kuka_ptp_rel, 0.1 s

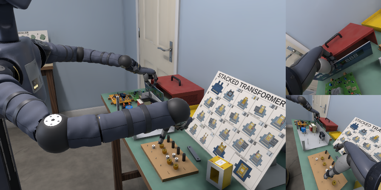R joints 73 45 -67 62 123 -71 -42, 621 -229 952, -20 37 -91, 57 80 21, 95, tips 15 -9 124, 21 104 125, 5 97 126, -10 41 66, -21 39 59. L joints 59 64 -66 99 29 -57 65, 638 393 899, 28 9 -96, -91 -28 -29, 0, tips 15 -40 124, 24 -53 125, 6 -53 125, -10 -42 56, -22 -41 51. Torso joints 647. Base. Camera 477 -1007 1397, 7 93 -37, 100 -8 -2

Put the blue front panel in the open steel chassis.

R: GRIP(96.0)
R: SET_middle({middle_x 0.3, middle_y 2.9, middle_z 0.5})
